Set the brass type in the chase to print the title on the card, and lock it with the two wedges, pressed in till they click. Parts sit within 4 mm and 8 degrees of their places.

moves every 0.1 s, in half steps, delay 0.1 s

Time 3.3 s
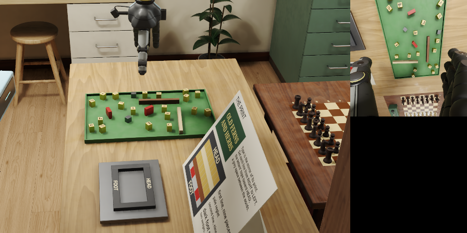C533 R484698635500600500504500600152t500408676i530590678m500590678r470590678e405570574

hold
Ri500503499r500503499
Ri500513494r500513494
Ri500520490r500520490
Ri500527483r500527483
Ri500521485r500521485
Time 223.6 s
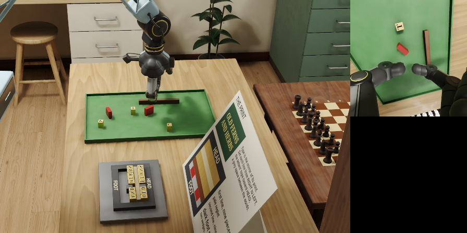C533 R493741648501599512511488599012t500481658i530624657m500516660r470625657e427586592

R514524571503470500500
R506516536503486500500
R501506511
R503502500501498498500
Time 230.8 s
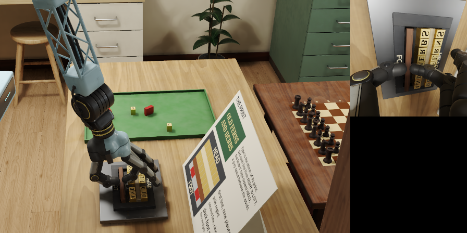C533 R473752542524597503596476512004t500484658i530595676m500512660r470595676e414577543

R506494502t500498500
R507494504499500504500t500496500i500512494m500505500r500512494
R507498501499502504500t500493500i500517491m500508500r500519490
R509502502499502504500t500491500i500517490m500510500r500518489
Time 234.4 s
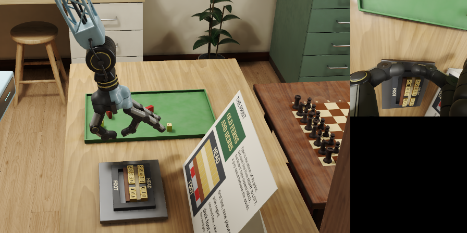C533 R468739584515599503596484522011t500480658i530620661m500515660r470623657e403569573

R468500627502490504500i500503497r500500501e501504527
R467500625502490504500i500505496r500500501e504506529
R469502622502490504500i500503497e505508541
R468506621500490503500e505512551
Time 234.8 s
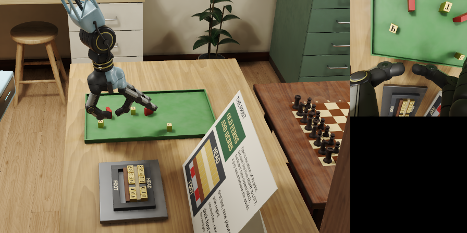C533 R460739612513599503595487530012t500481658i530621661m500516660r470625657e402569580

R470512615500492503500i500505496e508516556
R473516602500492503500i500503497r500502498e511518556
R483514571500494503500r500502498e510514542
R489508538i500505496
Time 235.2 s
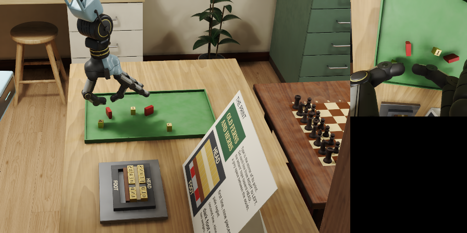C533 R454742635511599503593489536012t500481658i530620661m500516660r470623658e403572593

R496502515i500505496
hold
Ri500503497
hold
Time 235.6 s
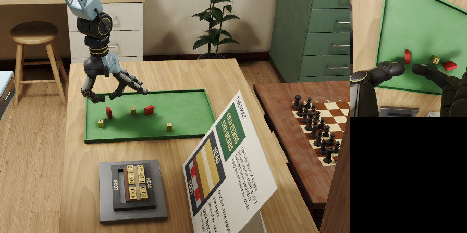C533 R453743638510599503593489536012t500481658i530624658m500516660r470623659e404573596

hold
R501508498502498501500
R504518498
R506528499500498500500
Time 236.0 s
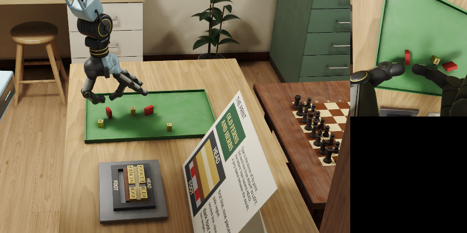C533 R453744638510599504593490537012t500481658i530625657m500516660r470623659e405574596

R504532501
R503530500500498500500
R501526498
R500518497
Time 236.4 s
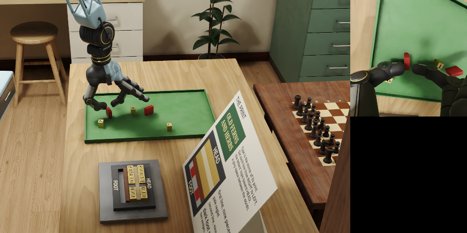C533 R455750638509599504592490538012t500481658i530625657m500516660r470623659e410577599

R498512499
R500506500
hold
hold
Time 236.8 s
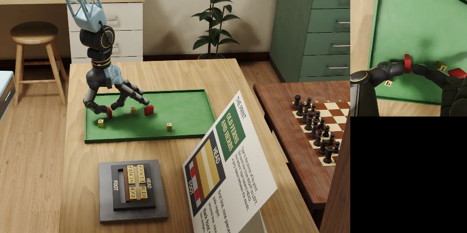C533 R454753638509599504592490538012t500481658i530625657m500516660r470623659e412579601

hold
Rt500503500m500497500r500502498
Rt500505500m500495500
hold
Rt500504500m500495500
Rt500500499i500499501m500498499
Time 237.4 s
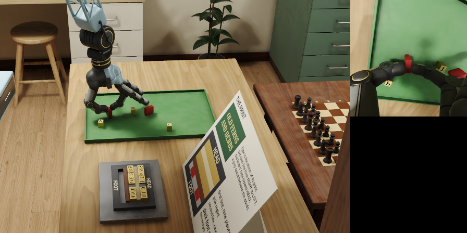C533 R454753638510599504592490538006t500484658i530625657m500513660r470622660e411579601

Rt500501499i500496504m500495497r500500499
R500500500t500502498i500493506r500499501
R500496500t500503499m500495498r500498501
R500494500t500504498r500499500
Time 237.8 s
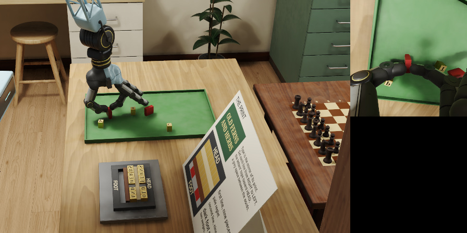C533 R454752638510599504592490538005t500484658i530622660m500512660r470619662e411579601

R500490500i500495504m500494498r500498501
R500482500t500505498i500494505m500493497r500492506
R500466500t500505497i500493505m500492496
R499454494t500506497i500497502m500491496r500492505
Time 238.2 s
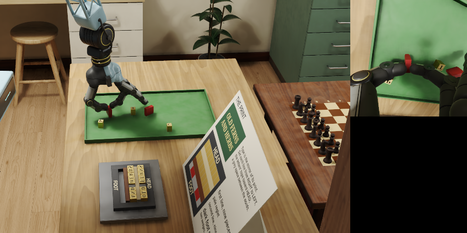C533 R455750638510599504592490538004t500484658i530615665m500512660r470616664e410577600

R503448487i500499501m500490495r500493504
R507456467500502500500t500507496i500496502r500493504
R512470432500506500500t500508496m500489494r500492504
R516484399500508500500t500508495m500488493r500492504
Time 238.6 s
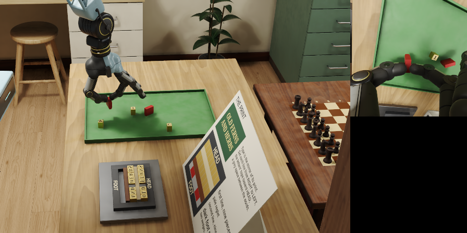C533 R455740635510599504592489537004t500484658i530611668m500512660r470606670e404572592

R520492379500510500500i500493504r500493504
R523498371499510502500i500492505r500495503e495490447
R524500364499510502500e495492459
R525500360500510500500e494494466
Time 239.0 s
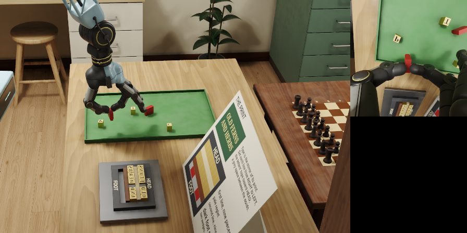C533 R459738610510599504594489531004t500484658i530602673m500512660r470598675e401569579

R523500356498512499500e497496472
R524500357497512500500e503500477
R524500357497512500500e509502479
R524500357497510500500r500498500e517506483
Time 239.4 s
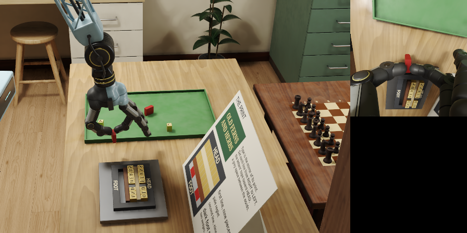C533 R464738580510599503597489523004t500484658i530599675m500512660r470596676e401568572

R523502361497510500500e524510483
R524508370497510500500e532514474
R521514380498510499500e535518461
R518520390498508499500e537520455
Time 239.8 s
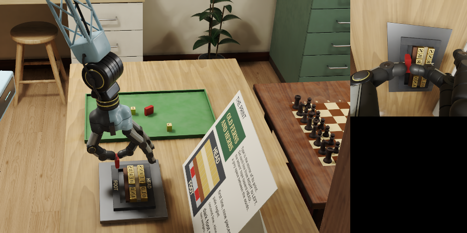C533 R470739551510599502598490516004t500484658i530599675m500512660r470594676e406570566

R514516423497506500500e529516464
R507512459e517510480
R504504485e507504495
R500502497e502502501
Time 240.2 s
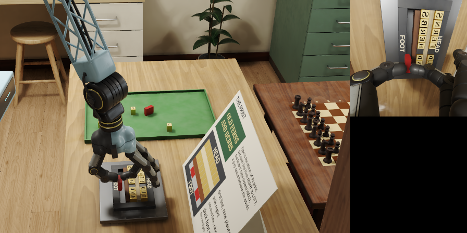C533 R473742534510599502599490512004t500484658i530599675m500512660r470594676e412573557

Re500500503
hold
hold
R500506500
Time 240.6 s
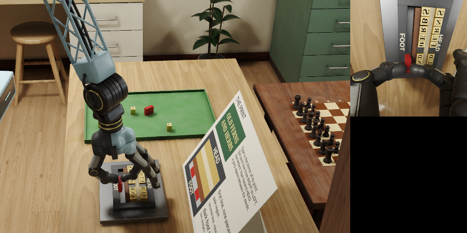C533 R473742533510599501599490512004t500484658i530599675m500512660r470594676e412573558

R500514500
R501518498
R503518500
R507512501
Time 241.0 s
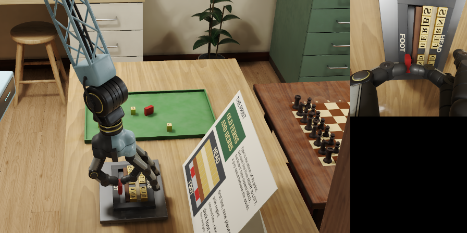C533 R473745533510599501599490512004t500484658i530599675m500512660r470594676e414575557

R509508502
R504508501
R500512500
R500514500501498498500
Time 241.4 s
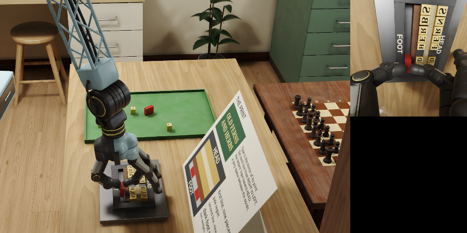C533 R474747533510599501599490512004t500484658i530599675m500512660r470594676e417576556

R500512500
R498506499500500500500
hold
hold
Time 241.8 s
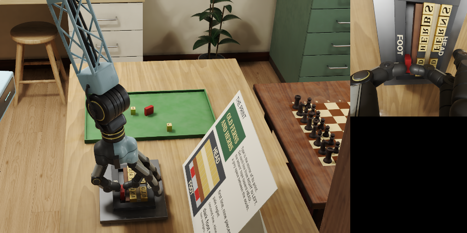C533 R474750533510599501599489512004t500484658i530599675m500512660r470594676e419577554

hold
R500502500
R500504500t500512493i500501499m500483490r500503499
R500506500t500515490m500478486r500502500
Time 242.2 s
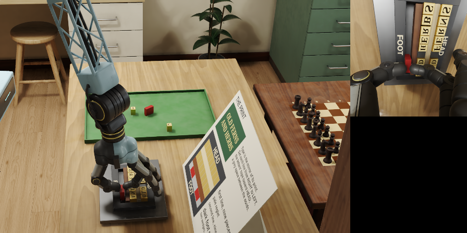C533 R474750533510599501599490512004t500484658i530599675m500512660r470594676e419578554

R500508500t500516490i500500499m500477485r500501500
R500512500i500498501
R500516500i500496502r500499501
R500516500
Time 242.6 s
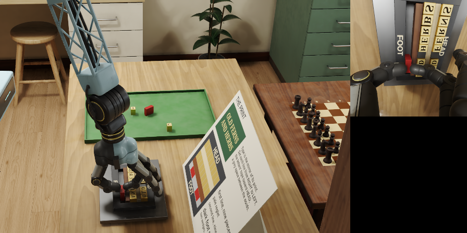C533 R474750533511599501599489512004t500484658i530599675m500512660r470596676e419578554

R500516500
R500512500
R500508500
R500504500
R500500500
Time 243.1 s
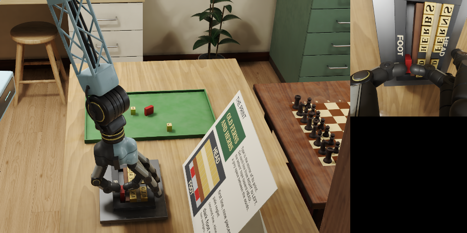C533 R474750533511599501599489512004t500485658i530596676m500512660r470595676e419578554

R500496500
R500496500
R500496500
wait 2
R500498500t500508495m500487492
Rt500500499m500499500
Rt500499500m500501500
R500500500
Rt500498500m500502500
R500500500m500502500
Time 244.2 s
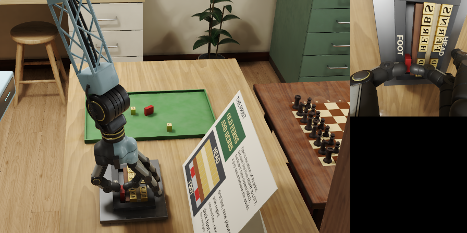C533 R474750533510599501599490512005t500484659i530596676m500513661r470595676e419578554

R500490500t500496500i500507497m500505500r500507497
R499480502t500498499i500517490m500504499r500517491
R501464508500502500500i500521487m500502499r500517490
R502454523500506500500i500519487r500512492
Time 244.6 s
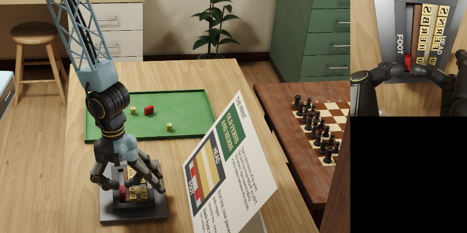C533 R474747533510599501599489512012t500481658i530606671m500517661r470607671e417577555

R506460552500514500500i500513490r500506496e467478543
R511472584499520502500i500507494r500513489e476484545
R514488602500526503500i500503497r500511491e487492544
R515496608502528501500i500505496r500508493e494498542
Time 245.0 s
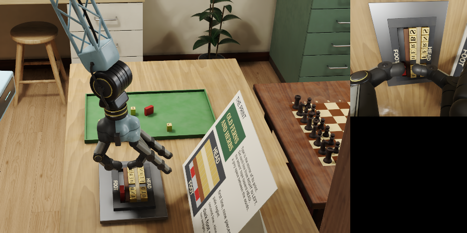C533 R476739547510599500599490500012t500481657i530621661m500517660r470619662e410572563

R515500608500528500500e501502540
R513500610500526500500i500503497r500501499e504502537
R514500612502528501500r500503497e506506536
R514500612502528501500e509508533
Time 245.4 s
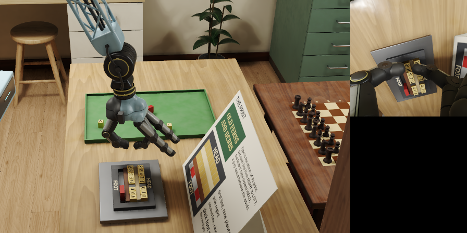C533 R478739570509600498598491480012t500481657i530624657m500517660r470622659e410572572

R515500614502530501500e510510532
R515500614502530501500e510512544
R515500614502530501500e509514559
R516500619503530500500
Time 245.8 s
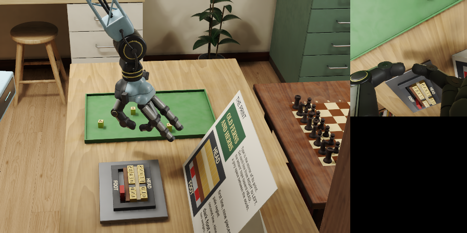C533 R482739594507600496591492459012t500481657i530624657m500517660r470622659e412574581

R516500625501532498500
R517502628500532500500
R518504632502532501500
R516510622502530501500
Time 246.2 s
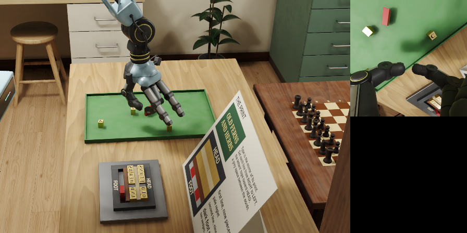C533 R485739621506600495578492438012t500481657i530624657m500517660r470622659e413579598

R515514608503528500500
R509514580501520498500
R506510546501510498500
R503504518501504498500
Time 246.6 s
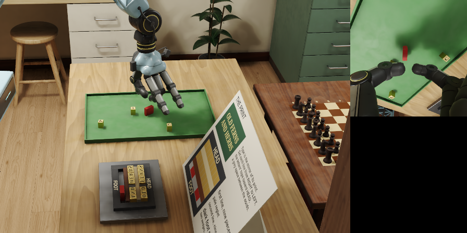C533 R487742642504600494566493425012t500481657i530624657m500517660r470622659e415586612

R502500504
hold
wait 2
R500510497
R500520497
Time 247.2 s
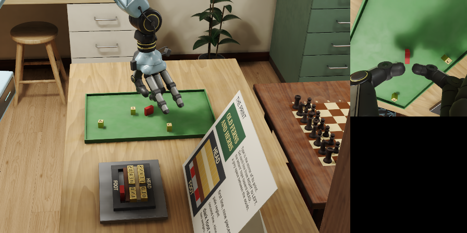C533 R488742643505600494565493425012t500481657i530624657m500517660r470622659e415586614

R500530497
R500534497500502500500
R501532498
R500526500
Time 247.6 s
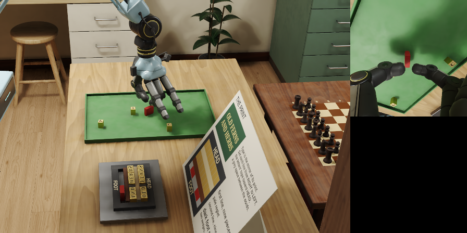C533 R488748643505600494565493424012t500481657i530624657m500517660r470622659e418589616

R500516500
R500508500
R500504500
hold
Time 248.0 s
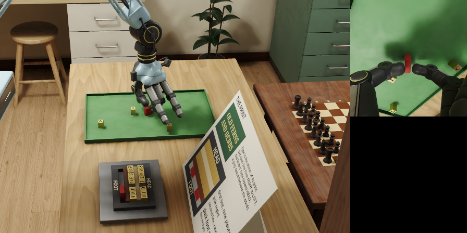C533 R488752643505600494565493424012t500481657i530624657m500517660r470622659e420592617

hold
hold
Rt500503501m500496500r500503497
Rt500505501m500495500
Rt500505500m500495500
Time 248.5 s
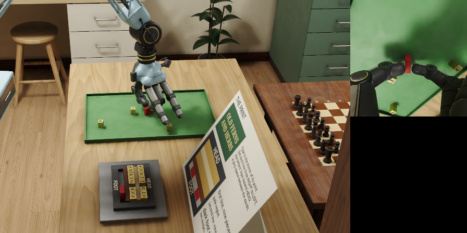C533 R488753643505600494565493424009t500482658i530624657m500515660r470622660e420592617

Rt500501500m500498500r500503497
Rt500501498i500499501m500495497r500502498
Rt500502498i500494505r500499500
R501498498t500503498i500493506m500494497r500499501
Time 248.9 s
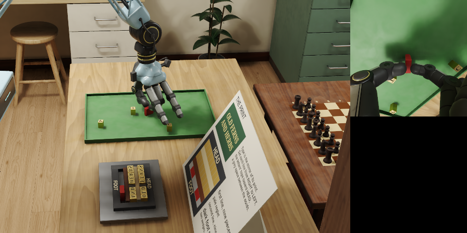C533 R488753643505600494565493424005t500484658i530624658m500513660r470620661e420592617

R501496498i500492506r500499500
R500494500i500493505r500500499
R498488499t500504498i500493505m500494497r500499501
R498478499t500505498i500493505m500493497r500492506
